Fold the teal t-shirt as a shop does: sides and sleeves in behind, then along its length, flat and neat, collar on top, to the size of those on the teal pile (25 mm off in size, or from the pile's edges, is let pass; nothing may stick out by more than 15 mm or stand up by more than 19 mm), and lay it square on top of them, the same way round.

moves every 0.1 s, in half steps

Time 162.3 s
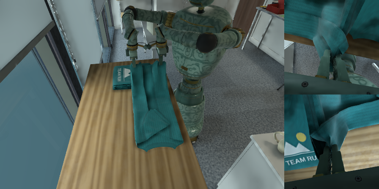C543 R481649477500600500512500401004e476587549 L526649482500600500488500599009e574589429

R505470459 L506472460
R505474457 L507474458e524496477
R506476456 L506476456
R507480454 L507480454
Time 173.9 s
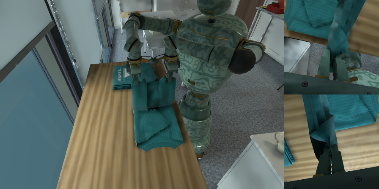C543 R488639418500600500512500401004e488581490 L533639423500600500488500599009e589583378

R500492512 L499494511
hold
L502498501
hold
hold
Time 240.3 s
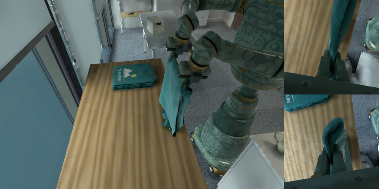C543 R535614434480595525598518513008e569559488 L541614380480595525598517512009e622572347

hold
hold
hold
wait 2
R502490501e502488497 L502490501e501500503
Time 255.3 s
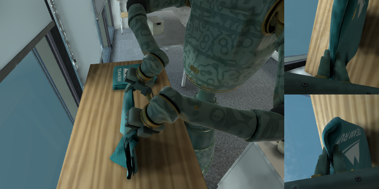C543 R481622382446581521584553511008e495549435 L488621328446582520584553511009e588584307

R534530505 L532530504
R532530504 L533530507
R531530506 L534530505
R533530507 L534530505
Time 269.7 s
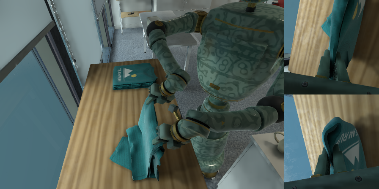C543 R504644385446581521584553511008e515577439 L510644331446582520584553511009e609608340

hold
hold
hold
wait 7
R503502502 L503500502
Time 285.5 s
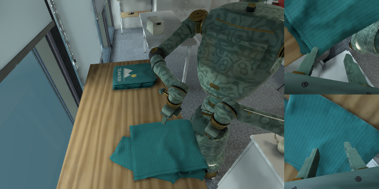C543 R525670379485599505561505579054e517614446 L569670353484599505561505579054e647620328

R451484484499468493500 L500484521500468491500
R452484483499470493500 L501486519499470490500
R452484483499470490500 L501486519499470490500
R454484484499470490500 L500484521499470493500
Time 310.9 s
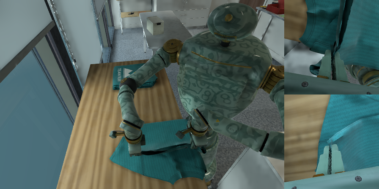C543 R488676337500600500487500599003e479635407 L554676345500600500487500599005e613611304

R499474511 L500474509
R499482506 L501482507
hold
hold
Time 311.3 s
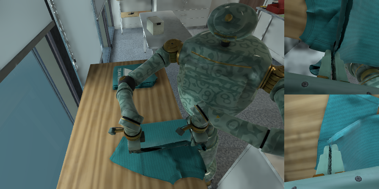C543 R488673338500600500487500599003e477632408 L554673346500600500487500599005e612608304

hold
L500498500
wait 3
B499499500
B496496500
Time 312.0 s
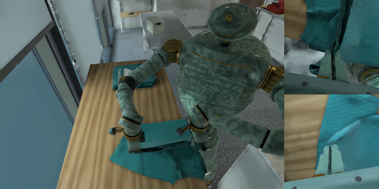C543 R488673338500600500487500599003e477632408 L554673347500600500487500599005e612608304

R501498503 B492493500
B487488500
B482484499
B478480499
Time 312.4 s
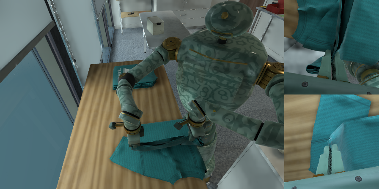C543 R487673346500600500487500599003e476632415 L553673355500600501488500599005e611608311

B474477499
B471474500
B468471500
B465468499
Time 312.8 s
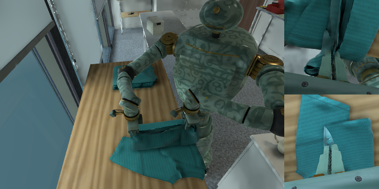C543 R485673363500600500488500599003e474632431 L551673372500600500488500599005e609608327

B462466499
B460464499
B458463499
B457461499
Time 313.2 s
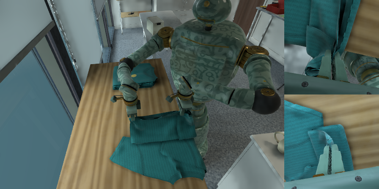C543 R482673387500600500488500599003e472632454 L548673395500600500488500599005e606608349

B456461499
B456461499
B457461499
B458462499
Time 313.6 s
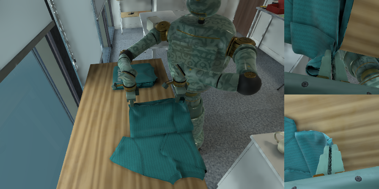C543 R479673412500600500488500599003e469632479 L545673420500600500488500599005e603608374

B459463499
B461465499
B463466500
B466469500
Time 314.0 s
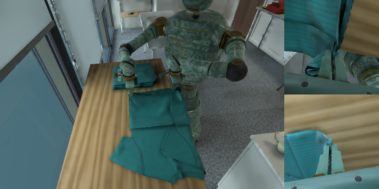C543 R476673434500600500488500599003e467632501 L543673442500600500488500599005e601608396

B469472499
B472475499
B476479499
B480482500
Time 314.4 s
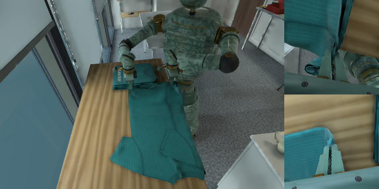C543 R475673450500600500489500599003e465632518 L541672457500600500489500599005e599608413

B484486500
B489490500
B493494500
hold
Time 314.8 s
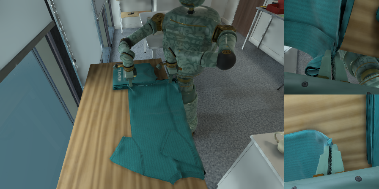C543 R474673455500600500489500599003e464632525 L540673463501600500489500599005e598608419

hold
hold
hold
hold
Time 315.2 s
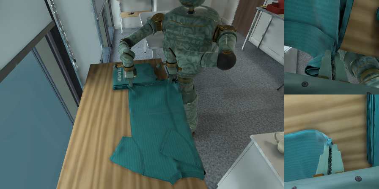C543 R474673455500600500488500599003e464632525 L541673463500600500489500599005e598608420

hold
hold
hold
R500510509 L500510509
R498520515 L498520515
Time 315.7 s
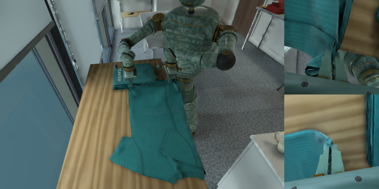C543 R474675456500600500488500599003e464633525 L540674464500600500489500599005e598608420

R496524519 L497524517
R496524516 L496524516
R497524517 L497526517499498502500
R497524517500498500500 L497524517
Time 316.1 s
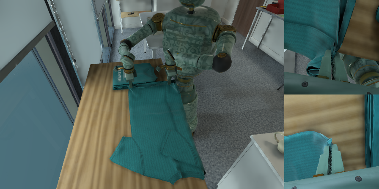C543 R473680459500600500488500599003e463637529 L540680467500600500488500599005e595612421

R497524517 L499524518
R497524517 L497524517
R497526517 L497524517
R497524517 L498524515
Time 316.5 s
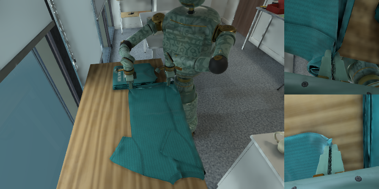C543 R473685463500600500488500599003e463640533 L539685470500600500488500599005e592616422

R497524517 L498524512
R497524514 L498522512
R498524512 L498522512
R499522511 L499522513
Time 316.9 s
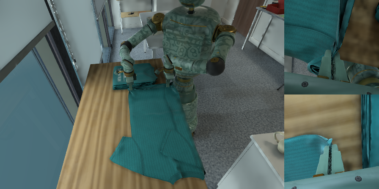C543 R472691465500600500487500599003e463643536 L538690473500600500488500599005e590619424

R498522512 L499522513
R498524512 L498522512
R498524512 L499522511
R499524511 L499524511
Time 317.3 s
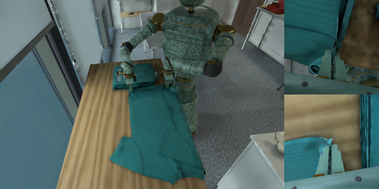C543 R471696468500600500488500599003e464646539 L538695475500600500488500599005e589623425

R499522511 L499522511
R499522513 L498522512
R499518511 L499520511
R500516509 L501516507
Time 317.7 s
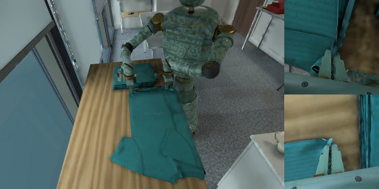C543 R471700470500600500487500599003e464648541 L537699477500600500488500599005e587627427

R499514506 L502512505
R499514506 L501514507
R501514507 L498514508
R501514507 L499512506
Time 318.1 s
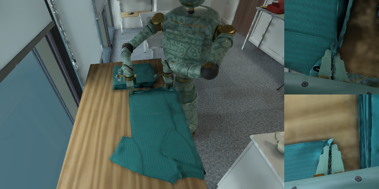C543 R471704471500600500488500599003e465650543 L537703479500600500488500599005e587629428

L500508504
Le502510501
hold
hold
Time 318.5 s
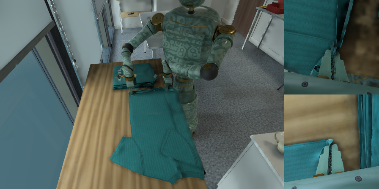C543 R471704472500600500487500599003e465651543 L537703479500600500488500599005e587631429

hold
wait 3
L500498500503498499510
L500498500504498500500
L500498500506500501500
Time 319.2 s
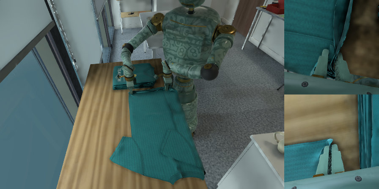C543 R471704472500600500487500599003e465650543 L537703479500600501487499599015e587631428

L500498500506502501508
L500498500506500501500
L501498498506500501506
L503498499506500501500
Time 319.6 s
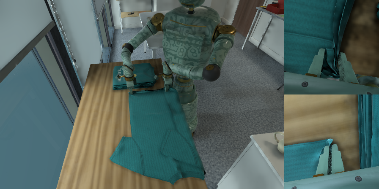C543 R471704472500600500487500599003e465650543 L537703479499600506487494599029e590632427

L503498499508500502506
L503498499509500500500
L503498499509500500506
L501496498506500501500
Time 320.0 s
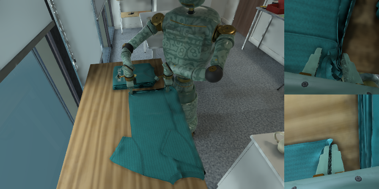C543 R471704472500600500487500599003e465650543 L538703478499599512488488598041e593633426

L504496497506500501500
L511498501508500502500
L518500505509500500500
L519498506507500499500
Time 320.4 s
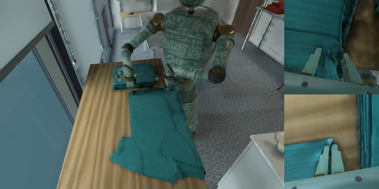C543 R471704472500600500487500599003e465650543 L539702478497599517488483598041e597634425

L520498509506500501500
L521498507506500501500
L521498507506500501500
L519498506507500499500
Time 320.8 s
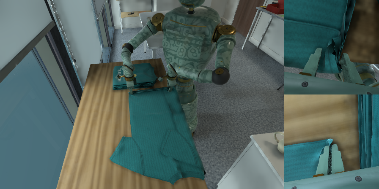C543 R471704472500600500487500599003e465650543 L544702480497597522488478597041e601635423

L518498508509500500500
L517498510
L517500511504500500500
L515500515504500500500
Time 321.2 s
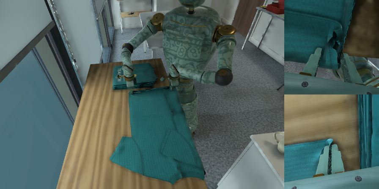C543 R471704472500600500487500599003e465650543 L547702482497596527488473596041e605636423

L515498515506500501500
L516498516
L516498516504500500500
L515498515504500500500
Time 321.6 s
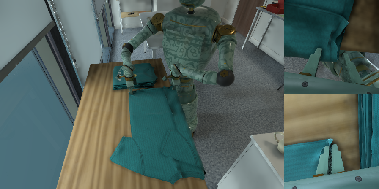C543 R471704472500600500487500599003e465650543 L550702484496595530488470595041e608637422

L516498513504500500500
L516500513504500500500
L515498515504500500500
L511492513504500500500
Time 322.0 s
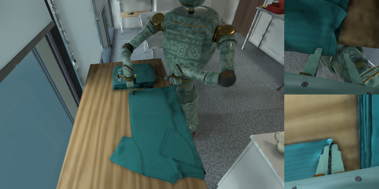C543 R471704472500600500487500599003e465650543 L553701488496594533488467593041e610638422

L507486508
L505484507502500501500
L503484506502500501500
L502490505
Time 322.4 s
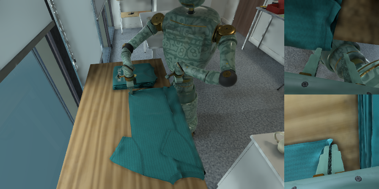C543 R471704472500600500487500599003e465650543 L555699489495594535488465593041e610637422

hold
hold
hold
L501498489500502500500
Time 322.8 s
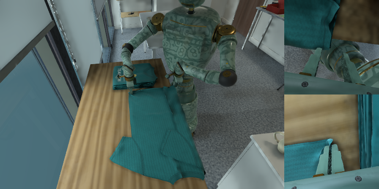C543 R471704472500600500487500599003e465650543 L555698489496594535488465593041e610637422

L504496477499504502500
L505494457497508501500
L507492442495510502500
L509492427493512501500
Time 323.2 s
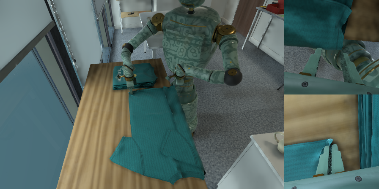C543 R471704472500600500487500599003e465650543 L556697479496594533494467594041e615633420

L510492421493514501500
L510490416490516501500
L510490416490516501500
L508490415492514502500
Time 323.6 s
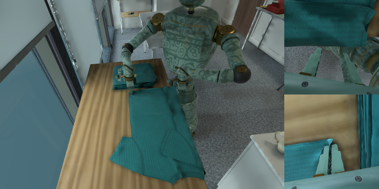C543 R471704472500600500487500599003e465650543 L558695461499596527505473596041e622628417

L509490418492514502500
L509490418490514501500
L507490417491514500500
L507492417493516501500
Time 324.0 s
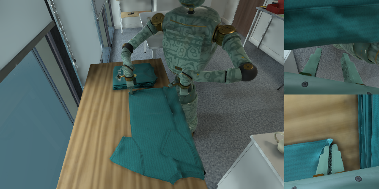C543 R471704472500600500487500599003e465650543 L559693444500598522516479596041e628624417

L510492416492516502500
L510490416490514501500
L510490416490514501500
L509490418490514501500
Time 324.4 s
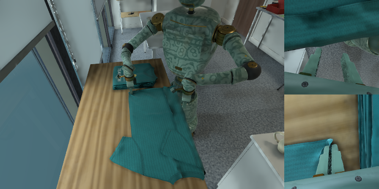C543 R471704472500600500487500599003e465650543 L561691426501599516527485595041e631622416

L509490418492514502500
L508490415492514502500
L507490417490514501500
L509490418490516501500
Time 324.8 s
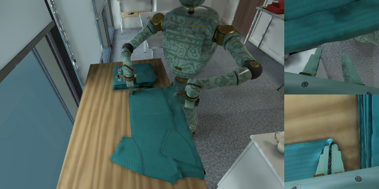C543 R471704472500600500487500599003e465650543 L563689408501600510537491593041e632621416

L507488417490516501500
L507490417490514501500
L507490417490514501500
L508492424492512502500
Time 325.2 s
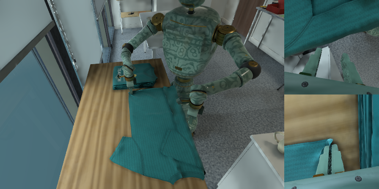C543 R471704472500600500487500599003e465650543 L564687390501600504547496588041e631621416

L506492435492512502500
L504494452495508502500
L504494468496506500500
L502496485
